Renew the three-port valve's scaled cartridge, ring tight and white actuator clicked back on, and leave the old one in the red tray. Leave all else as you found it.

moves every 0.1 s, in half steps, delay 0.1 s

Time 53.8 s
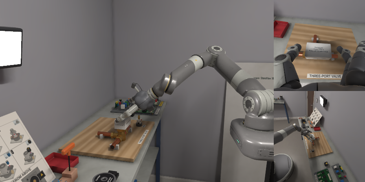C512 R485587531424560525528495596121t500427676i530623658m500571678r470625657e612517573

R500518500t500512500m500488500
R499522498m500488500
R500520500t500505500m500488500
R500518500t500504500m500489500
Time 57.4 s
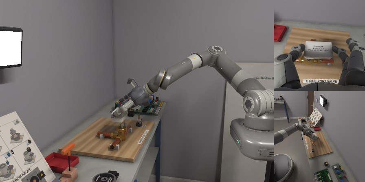C512 R479583540424560525528495596090t500440676i530594676m500553678r470596676e613518574

R446522579501502502500e484544515
R450532574e481546515
R456544568e478550514
R467562552e478556514
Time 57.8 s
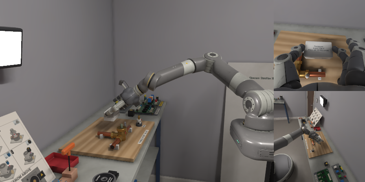C512 R467589557425560526528495596090t500440676i530594676m500553678r470596676e609527577

R479574534e480560513
R489566516e486552511
R498552504e491540508
R502532499e496524505
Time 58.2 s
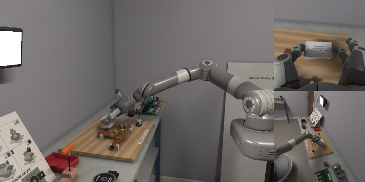C512 R462603566424560526528495596090t500440676i530594676m500553678r470596676e605539580

R501518497e497514502
R502508499
R502508499
hold
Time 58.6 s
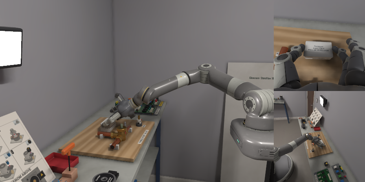C512 R462608566424560526529495596090t500440676i530594676m500553678r470596676e604543581

hold
R500504500t500517499m500473496
R500502500t500501500m500499500
R502500499t500498500m500501500
R502498499t500497500m500502500
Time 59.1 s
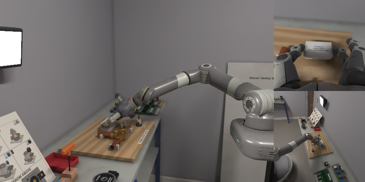C512 R462608566424560526529495596093t500439676i530594676m500555678r470596676e605543581

R499486498t500496501m500502500
R499474498t500493501i500509496m500508500r500508496
R500468500t500491500i500519490m500511500r500517491
R500472500t500494500i500520489m500509500r500517490e502484496
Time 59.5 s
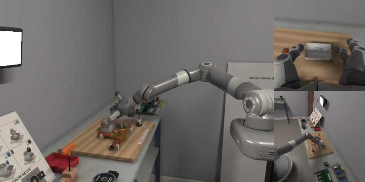C512 R462604566424560526529495596103t500434677i530598675m500560678r470599674e605540580

R500482500t500498499i500518488m500504500r500516489e502494499
Rt500502499i500513490r500513490
Rt500502499i500510492r500511491
R500500500r500508494
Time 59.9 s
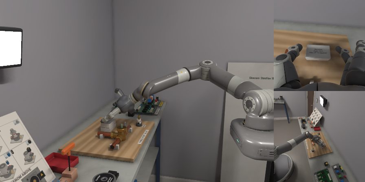C512 R462601566424560526529495596112t500431676i530620661m500566678r470619662e605538580

Ri500503497
hold
R502498499499500498500t500503500m500497500
R502492496498498494500t500511500m500489500
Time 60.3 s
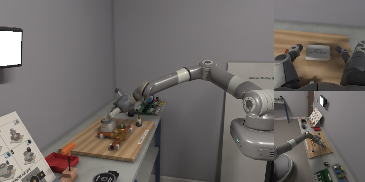C512 R462601566424560526529495596111t500432676i530621660m500566678r470625657e605538580

R504484488495496489500t500511500m500489500
R508474479493494481500t500510500m500489500
R511466472492490472500t500506500m500488500
R515462464491488468500t500505500m500488500e483456473
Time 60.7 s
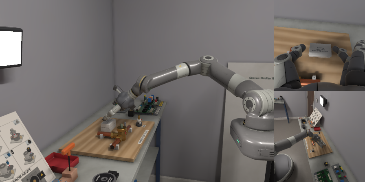C512 R464596562433571519523496597087t500443676i530620661m500553678r470625657e604527575

R520466457491488468500t500505500m500489500e478472476
R524472449492488465500t500507500m500495500e472476475
R527476442492488465500t500511500m500497500e466478472
R530484436494486464500t500507500i500504497m500489498r500499501e464480469
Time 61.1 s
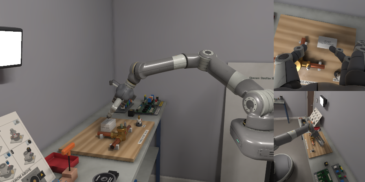C512 R469589550451587509514497599071t500449676i530620661m500543678r470625657e598521570

R534488431495486465500t500502500i500505495m500499500r500500499e460482466
R535490428496488464500t500504499i500504496m500494499r500499500
R536494430496488464500t500503500i500503497m500504501r500501499
R531508440497486466500r500505496
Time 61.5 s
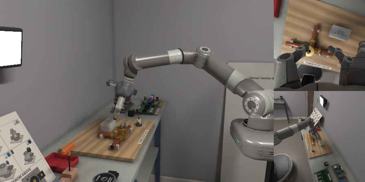C512 R477587537471596503504498600062t500454676i530623658m500538678r470621661e592518564

R525524453499488465500r500505496
R514536470501490471500m500502500
R505542485500492478500
R504540495499494484500
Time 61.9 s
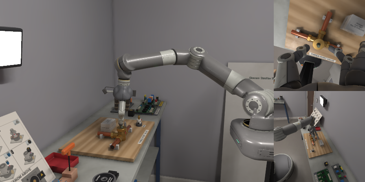C512 R482594527495600500495500600063t500456676i530625657m500542678r470624658e580520556

R501530497500496488500
R501518497
R500506500
hold
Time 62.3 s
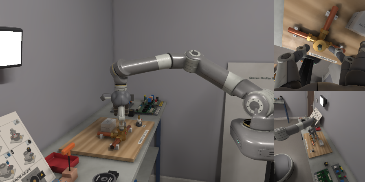C512 R482599527500600500493500600063t500456676i530625657m500542678r470623658e577522555

hold
hold
R500510500t500504500m500496500
R499520503t500505500m500495500
R499522503t500505500m500495500
